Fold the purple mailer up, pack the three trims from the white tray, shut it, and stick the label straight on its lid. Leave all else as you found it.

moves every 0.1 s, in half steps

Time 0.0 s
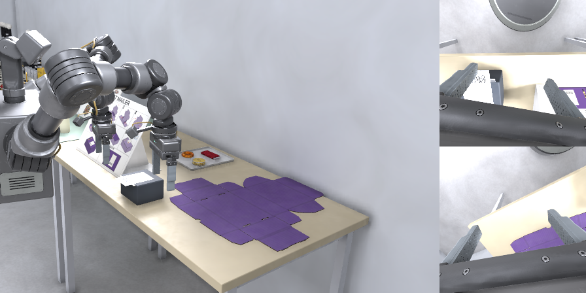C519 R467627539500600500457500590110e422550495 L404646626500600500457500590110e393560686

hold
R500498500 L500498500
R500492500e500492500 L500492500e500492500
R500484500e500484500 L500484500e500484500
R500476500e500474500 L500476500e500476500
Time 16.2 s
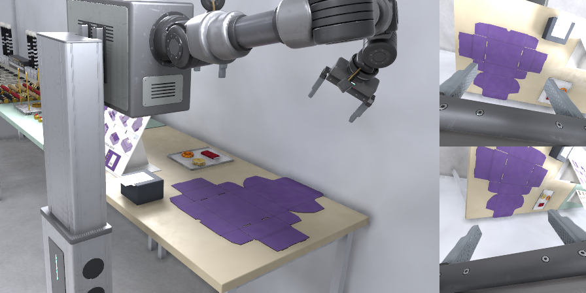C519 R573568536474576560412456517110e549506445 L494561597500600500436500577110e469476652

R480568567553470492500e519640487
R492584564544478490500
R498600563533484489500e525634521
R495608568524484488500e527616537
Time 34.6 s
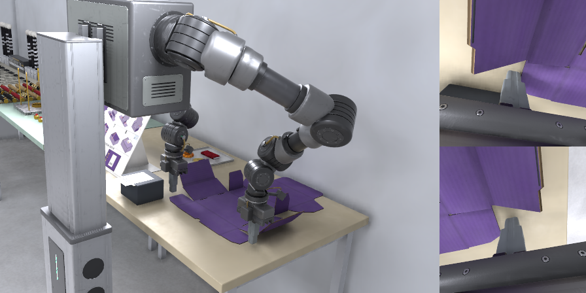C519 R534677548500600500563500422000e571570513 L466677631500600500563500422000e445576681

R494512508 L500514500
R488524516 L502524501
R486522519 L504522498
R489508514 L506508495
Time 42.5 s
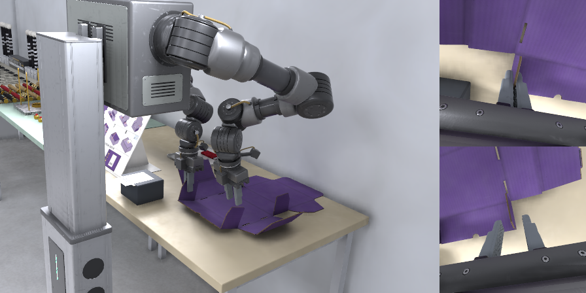C519 R519652566518596521560507420032e565563550 L482668617501600491564492424002e461569673

R502508511501506496500e486502532 L518492513465498544500
R502510511502506497500e487498528 L517496515466498542500
R506524512501504498500e500506497 L515498513471498536500
R509536512 L513500510477500528500
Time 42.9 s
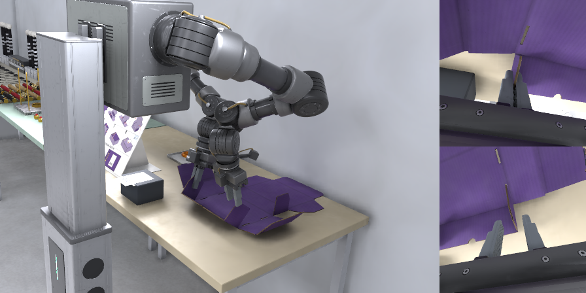C519 R519655569520595522558506418032e563564554 L486667620475592469567493426002e464567672

R510544510 L509500504487500518500
R508546509e511540438
R508546509
R508542509500500500468
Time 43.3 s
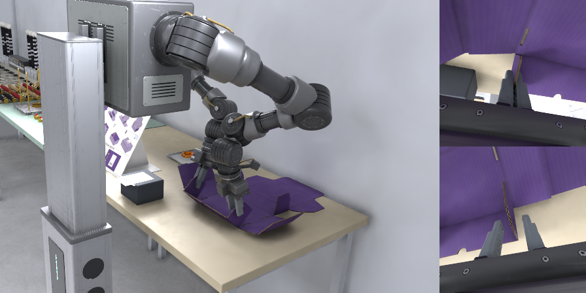C519 R522664571520596521557506418032e565571544 L487666620468588464567494426002e467567669

R507526508
hold
hold
hold
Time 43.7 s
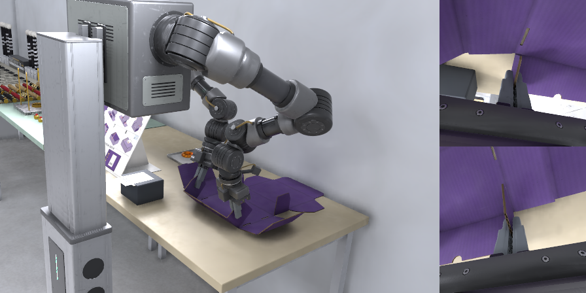C519 R522667572521596521557506418003e565572541 L487666620468588464567494426002e466567669

hold
L498502499499500502522
hold
hold
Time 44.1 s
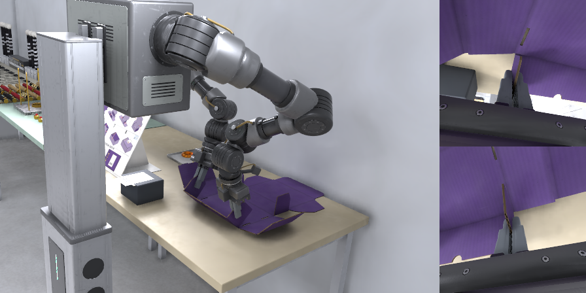C519 R522667572521595521558506418002e565572541 L487667620468588464567494426012e466567669

R500500500500500500500
hold
hold
L500496503
L507474510
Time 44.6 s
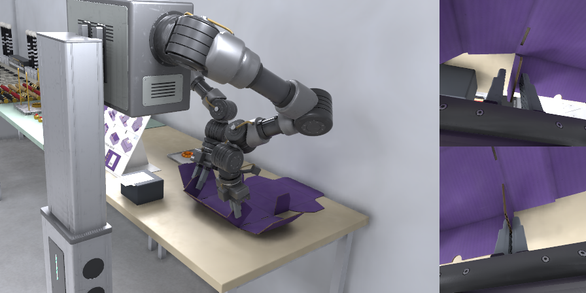C519 R522667572521595522558506419002e565572541 L487667620468587463567494426024e467567669

R500502500498500503500 L517452520
R503502502491500508500 L524438525
R508500506483498517500 L521440525502494501540
R512500511475498527500 L503448512511470496540
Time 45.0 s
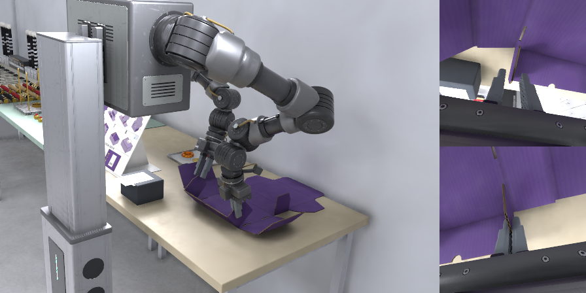C519 R523667572516597517558505419002e566570541 L491656624468587463568494427024e467560673

R513500512471498533500 L484458498520444490540e435486568
R513502512468496533500 L473462490523430485540
R515504513468496533500 L477462491523426485531
R515506513469496535500 L496470499523424485500
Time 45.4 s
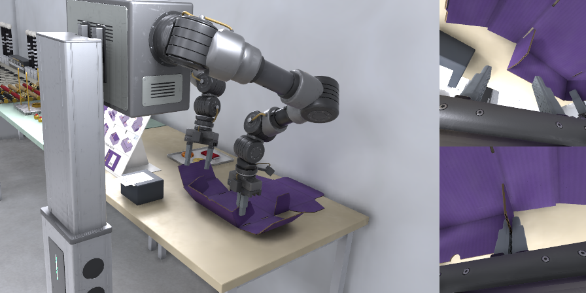C519 R525667575493600496560502420002e568564543 L487648624491595469592496461075e454558685

R516508512471496533500 L517482507525424486500
R514510511472496531500 L531498515525424486500
R513512510473496530500 L537508517525424486500
R510512510478498526500 L537516520525426486500e539512467
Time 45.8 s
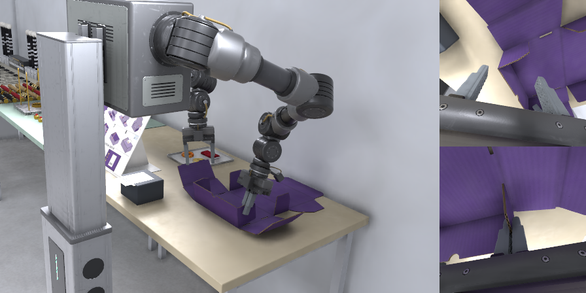C519 R528668577470593477562500421002e565563550 L491646626513598487599488511078e452560685

R507512508483498520500 L539516521525426486500e556506454
L540516520525424486500e580484439
L539518519525428486500e592472426
R501506498501500498500 L526528512517454490500e563488442
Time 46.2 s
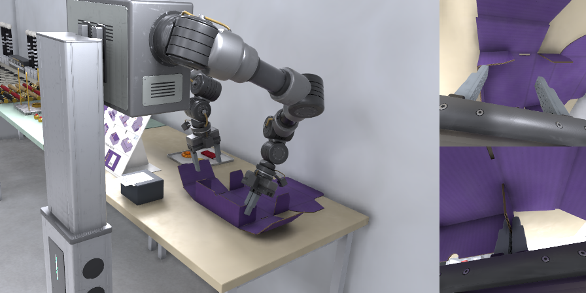C519 R529669578462587469563500422002e562565556 L499650630523596513580474554078e466558674

L512540504508480496500e524514468
L500540503
L499530502
L500518500
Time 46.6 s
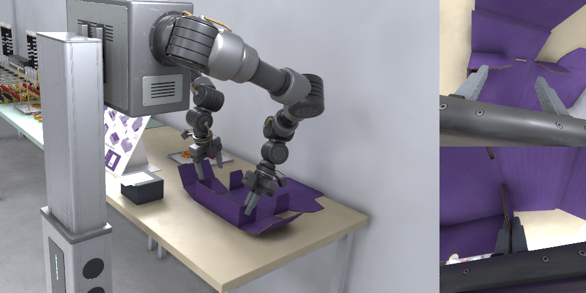C519 R529669578462587469563500422002e562565556 L500657631523596519574470560078e469561670

L504512495
hold
hold
hold
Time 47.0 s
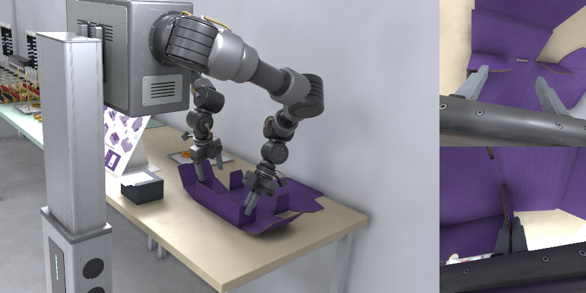C519 R529669578462587469563500422002e562565556 L501657630523596518575471560077e469562670

hold
R501506498501500498522
hold
hold
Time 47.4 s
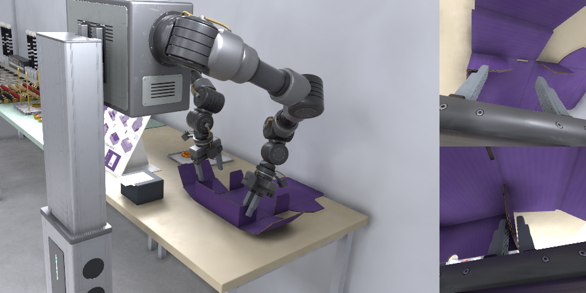C519 R529669578462587470563500422022e561565556 L501657630522596518575471560077e469562670

hold
hold
hold
R506488505
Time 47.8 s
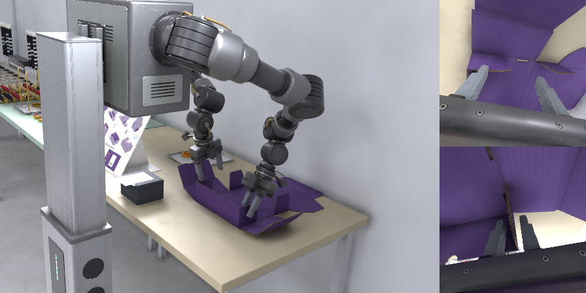C519 R529669578462587470563500422024e562565555 L501657630522596518575471560077e469562670

R516466512
R523448519501500498500
R525442521 L501508498
R541442528505500496508
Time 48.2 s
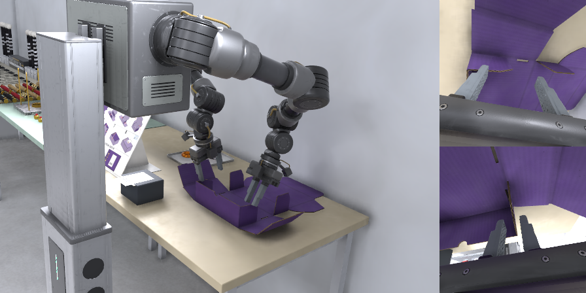C519 R534659582463588471563500422024e564559556 L501658630522596518575471559077e469562670

R570442544512502491500
R592448558517502490500e515440503
R601458565520500490500
R601486569521500488500
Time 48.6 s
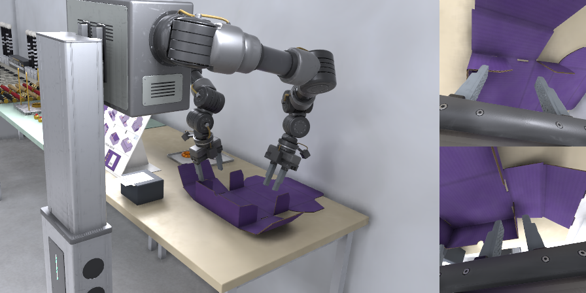C519 R552650593469593482562505422032e567548556 L501658630522596518575471559077e469562670

R594524572520502487500
R581546565518502489500
R562548551514500491500
R538534533509500494500
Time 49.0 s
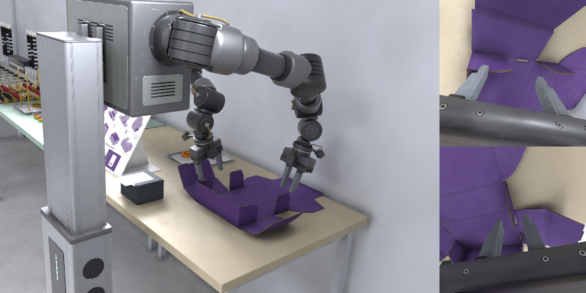C519 R566657605475597492562510422032e562552563 L501658630522596518575471560077e469562670

R517518515505500496500
R505506504
hold
hold
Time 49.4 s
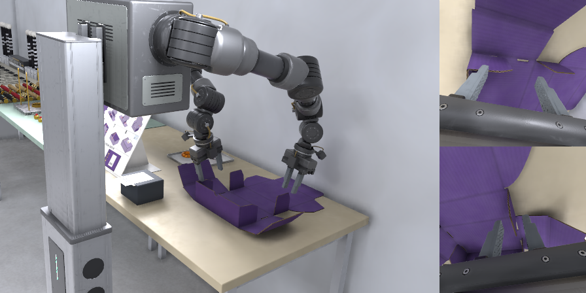C519 R568658606476597494562510422032e560554565 L501658630522596518575471559077e469562670

hold
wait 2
R500504503
hold
R500502500
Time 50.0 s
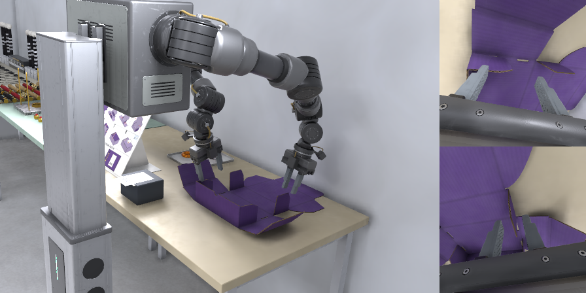C519 R567659606476597494562510422032e560555565 L501658630522596518575471560077e469562670

hold
hold
R496518499
R490534500498500499500
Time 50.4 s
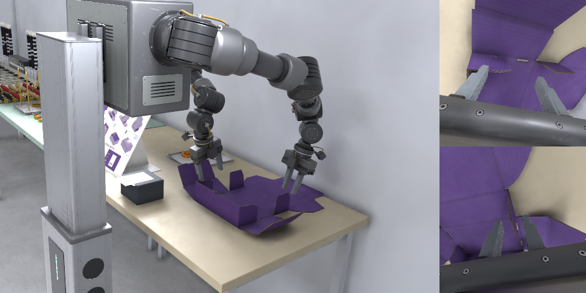C519 R567659606476597494562510422032e560555565 L501658630522596518575471560077e469562670

R487544498
R488540499498500499468
R491528498
hold
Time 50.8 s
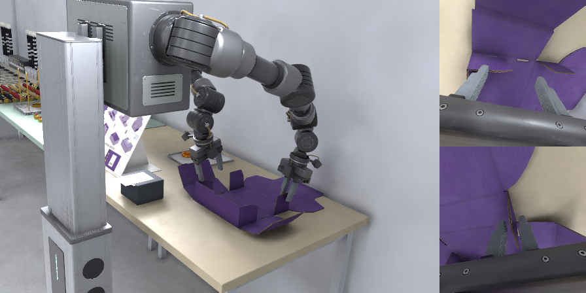C519 R565667605477597493562509422013e556561567 L501658630522596518575471560077e469562670

hold
R502500501
hold
R500500500500500497500
R496496495506500489500
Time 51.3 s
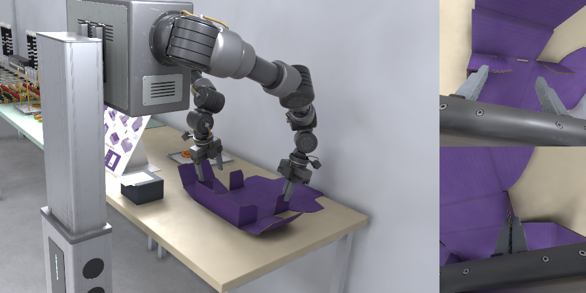C519 R565667605477597493562509422002e556561567 L501658630522596518575471560077e469562670

R492492491514500478500
R485488487525500466500
R482486484531500461500
R476486482533500459500 L500508500
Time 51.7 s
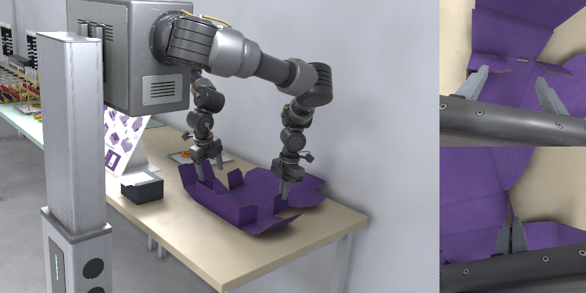C519 R562665603499600506563506423002e567556552 L501657630522596518575471560077e469562670

R473488483532500459500
R472490484532500457500
R470494483532500457500e505526466
R470498483534500458500e497534478
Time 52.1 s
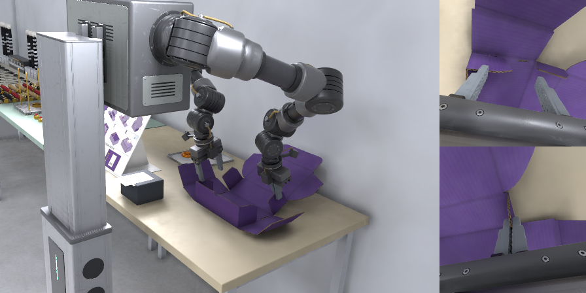C519 R557662600529592527564503423002e570559542 L501658630522596518575471560077e469562670

R470502483530498463500e491546476
R471510481515500479500e490550470
R471518479500500497500e492540474
R473524480491498508500e492524487
